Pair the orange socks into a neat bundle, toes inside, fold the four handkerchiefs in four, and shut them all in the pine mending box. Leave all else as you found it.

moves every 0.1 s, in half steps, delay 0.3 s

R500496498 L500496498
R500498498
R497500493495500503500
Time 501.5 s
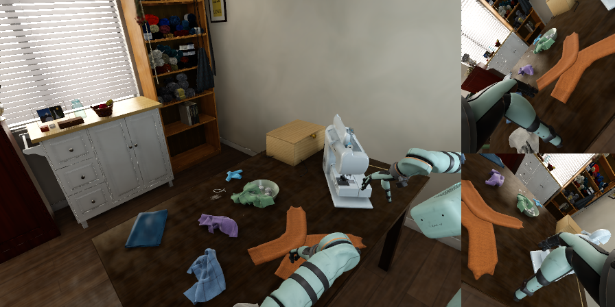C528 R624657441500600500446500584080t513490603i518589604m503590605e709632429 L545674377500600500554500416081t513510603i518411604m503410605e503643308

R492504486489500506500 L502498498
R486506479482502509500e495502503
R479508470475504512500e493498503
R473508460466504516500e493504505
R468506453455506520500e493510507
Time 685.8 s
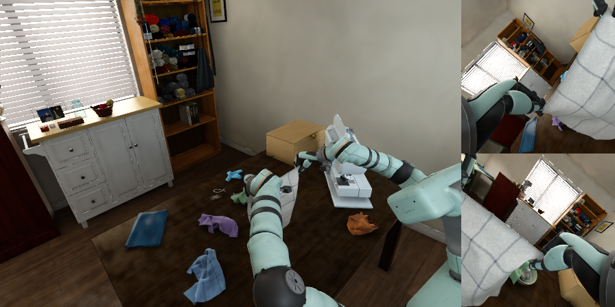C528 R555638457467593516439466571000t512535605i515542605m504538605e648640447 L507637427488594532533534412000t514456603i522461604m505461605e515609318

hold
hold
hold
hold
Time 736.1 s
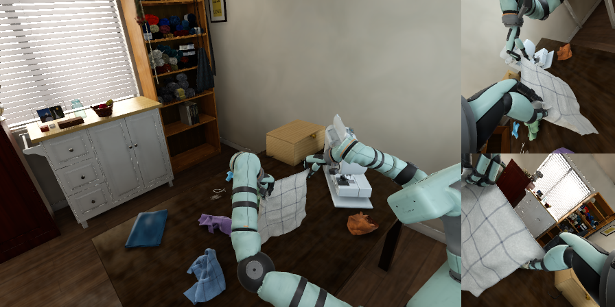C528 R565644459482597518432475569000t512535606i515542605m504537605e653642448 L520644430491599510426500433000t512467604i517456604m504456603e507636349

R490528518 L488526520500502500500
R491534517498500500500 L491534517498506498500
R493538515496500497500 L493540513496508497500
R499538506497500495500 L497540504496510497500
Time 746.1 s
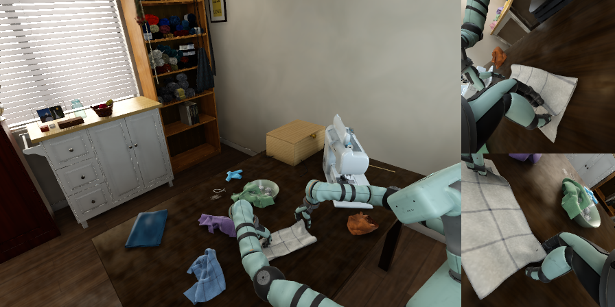C528 R566709459520595476438531572020t513522605i517556606m503556605e646669445 L515709435485598511401485498020t513477604i517444605m503445605e516667362

R496494499507500505500 L494494499504498499500
R496494501507500507500 L492496498
R495496505507500507500 L492496500504498501500
R495496505507500505500 L494494501504498499500
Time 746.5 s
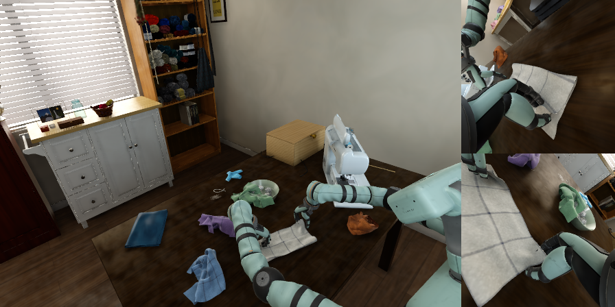C528 R564709459517597481437526573020t513522605i517556606m503556605e646669445 L514708435485598513401485496020t513477604i517444605m503445605e516667362

R495496505507500507500 L492494500504498499500
R495496507509500508500 L489496502504498501500
R494496509509500506500 L487496502504496501500
R496496511507500505500 L487494502506494499500
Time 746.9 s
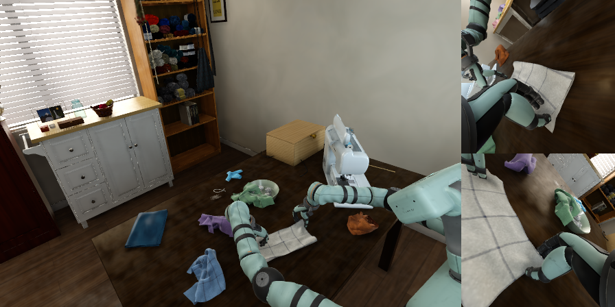C528 R563708460512598486436518574020t513522605i517556606m503556605e647670445 L512708436485598515401486495020t513477604i517444605m503445605e515667361

R495496513507500507500 L485496503506494499500
R495496515507500507500 L485496503506494499500
R495496517507500505500 L483496503506494499500
R494496519507500505500 L481496504506494499500
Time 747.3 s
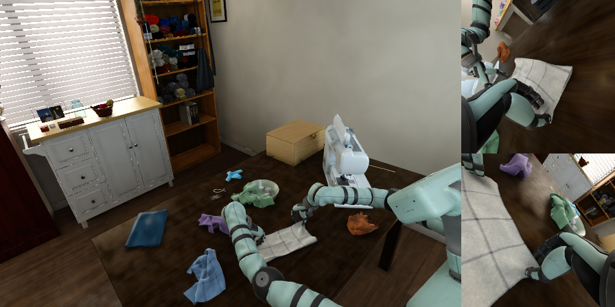C528 R561708463507599492435511575020t513522605i517556606m503556605e648671445 L508708437485597518401487491020t513477604i517444605m503445605e515667361

R494496519505500505500 L483496505506494499500
R496496520505500505500 L485496505506494499500
R497496518505500505500 L485494505506494501500
R497498516505502505500 L487494502506496501500
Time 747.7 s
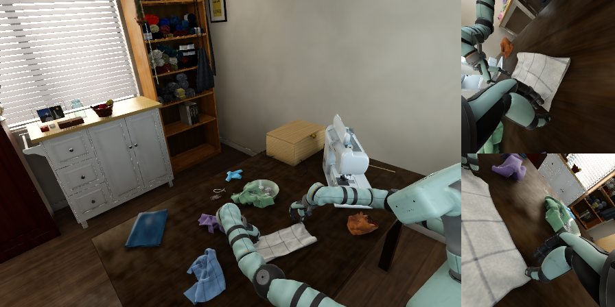C528 R559708468503600497434504575020t513522605i517556606m503556605e648672445 L503708439486596522402489486020t513477604i517444605m503445605e516666363

R498498508 L494496497
L501496496
hold
R502496498
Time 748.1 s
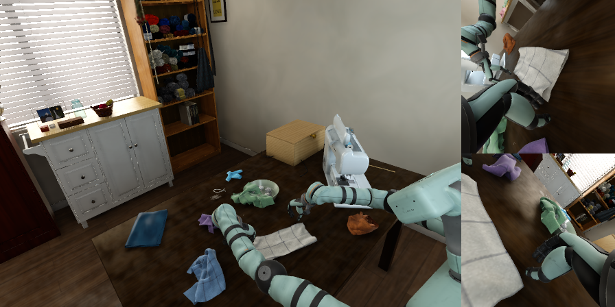C528 R558708472500600500435500576020t513522605i517556606m503556605e648672445 L500708441485596525402490482020t513477604i517444605m503445605e518664365

hold
hold
L507496493
L508496491
hold
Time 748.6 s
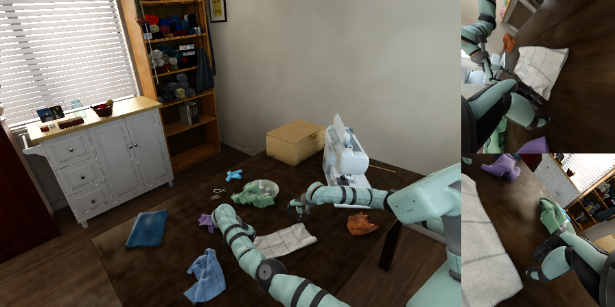C528 R558708472499600500435500576020t513522605i517556606m503556605e648672445 L499708441485596525402490482020t513477604i517444605m503445605e518663365

hold
hold
R504484501502498502500 L501484494498490498500
R506472503505498505500 L498472491497482495500
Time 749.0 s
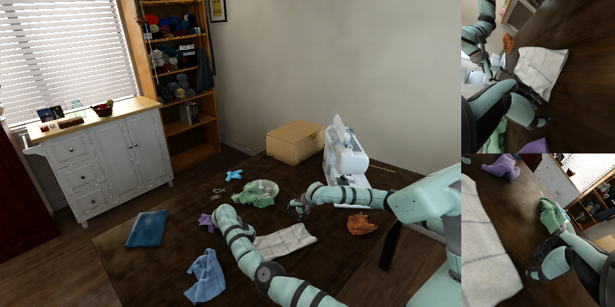C528 R558708472499600500435500576020t513522605i517556606m503556605e648672445 L500708441485596526402490482020t513477604i517444605m503445605e517664364

R507468503507498505500 L496466489497480495500
R509466504509496508500 L494464489497478495500
R511462504509496508500 L492462488497474493500
R513460505509498508500 L490460488495472493500
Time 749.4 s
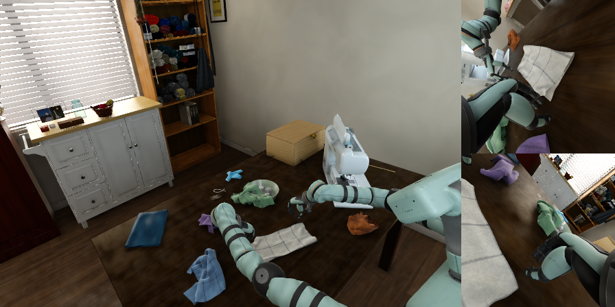C528 R559705473497600503434496575020t513522605i517556606m503556605e649672445 L499704440485596522404491473020t513477604i517444605m503445605e516664363

R516458503507498507500 L487460483495472493500
R522458502505498505500 L488458479494472491500
R527458497505498505500 L491458474494474489500
R532458492504498503500 L492458466494474489500
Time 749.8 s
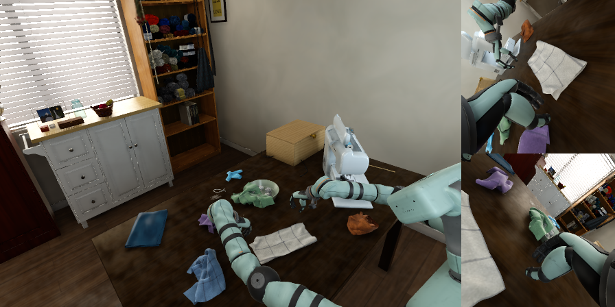C528 R561697474491599509433487573020t513522605i517556606m503556605e653670447 L496697438485598516411494455020t513477604i517444605m503445605e512662358

R537460487502498502500 L496460456492474488500
R540462481504498503500 L497460453492474488500
R543466478502498502500 L499464451494476491500e475486452
R543466478502498502500 L501466451494478491500
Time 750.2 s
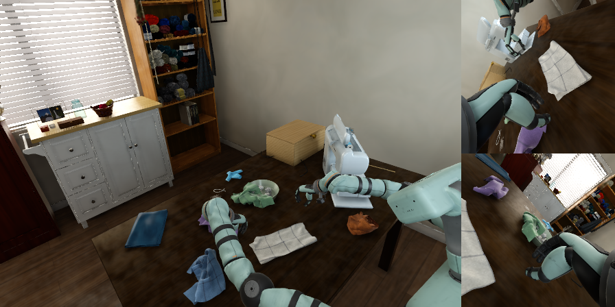C528 R567688474488599512432483571020t513522605i517556606m503556605e660667449 L494688432491599509422498437020t513477604i517444605m503445605e507660352

R541470479 L501470451494480491500
R536476481500498500500 L500474457496484491500
R523484488 L501484476497490495500
R509492496500500500500 L502494492
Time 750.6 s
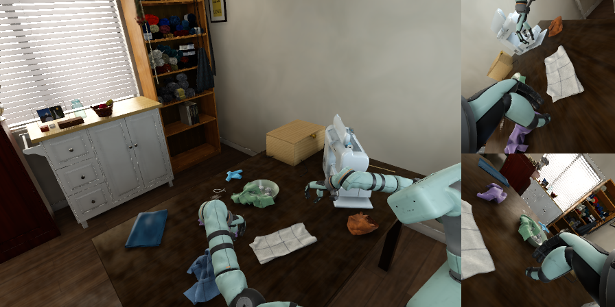C528 R576681469485598515432479570020t513522605i517556606m503556605e669664450 L493681421497600502435500424020t513477604i517444605m503445605e500657339

hold
hold
hold
hold
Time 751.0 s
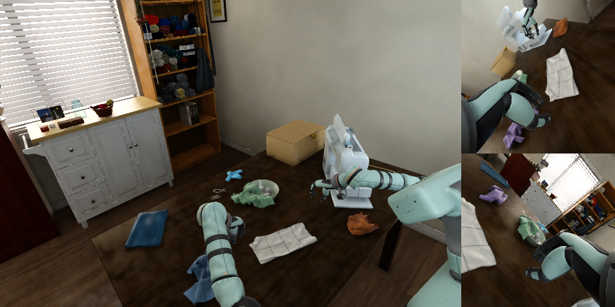C528 R579679467485598515431479570020t513522605i517556606m503556605e674662450 L493679417499600500440500420020t513477604i517444605m503445605e498656333

L502496500
R500498498 L500496502
hold
hold
hold
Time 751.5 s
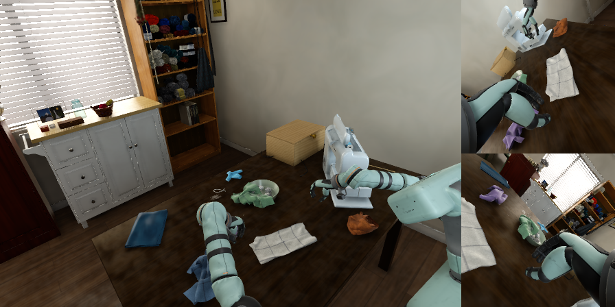C528 R579679467485598515431479570020t513522605i517556606m503556605e674662450 L493678417500600500440500420020t513477604i517444605m503445605e498656333

R495496493500494500500t500496500i500504500m500504500
R486498489498486498500t500491500i500510500m500510500
R482498486498484498500t500491500
R481500484498482498500
R481500484499480496500
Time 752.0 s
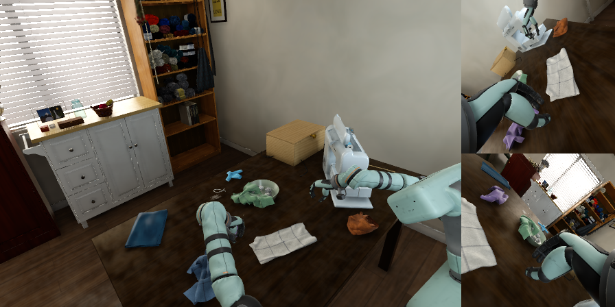C528 R578679466485598514430479568022t513522605i517556606m503556605e673662450 L493678417499600500440500420020t513477604i517444605m503445605e498656334

R479502484499480496500
R477504483498480498500
R475504483498480498500
R475504481497478495500
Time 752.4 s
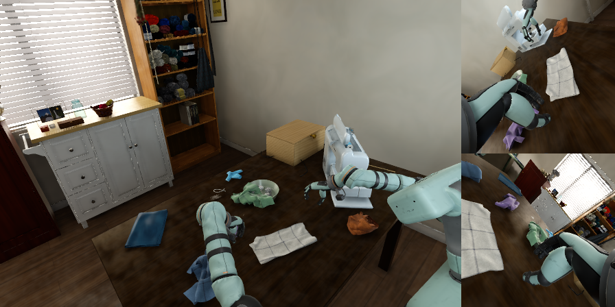C528 R574679464486598511421482558039t513514605i517565606m503565605e670663450 L493679417499600500440500420020t513477604i517444605m503445605e498656334

R475506481497476495500
R473508481498476498500
R472508478498476498500
R472508478499474496500
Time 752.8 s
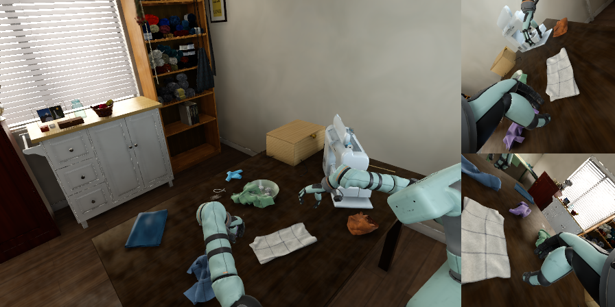C528 R568681460488599507412486545039t513513605i517565606m503565605e665664450 L493679417499600500440500420020t513477604i517444605m503445605e498656334

R472510478497474495500
R472510478497476495500
R470510478499476496500
R468512475500474498500
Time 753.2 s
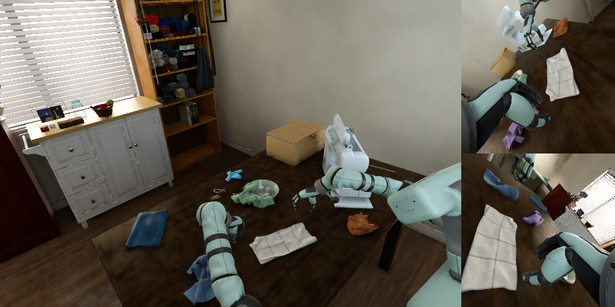C528 R561684456490599504404490527039t513513605i517565606m503565605e658665449 L493678417499600500440500420020t513477604i517444605m503445605e498656334

R466512475500474498500
R465514473501474496500
R463516470501476496500
R465516473500476498500
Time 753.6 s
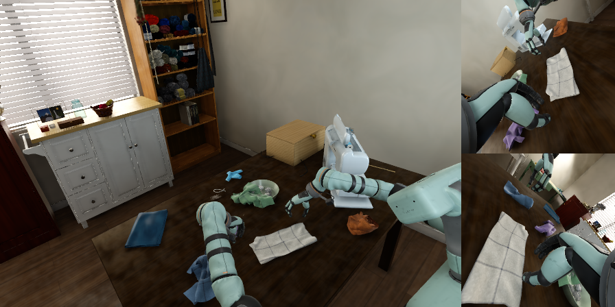C528 R554687451493600500401493508039t513513605i517565606m503565605e650667447 L493679417499600500440500420020t513477604i517444605m503445605e498656334

R468516475500476498500
R474520477500478498500
R479522482502478498500
R484524487502480498500
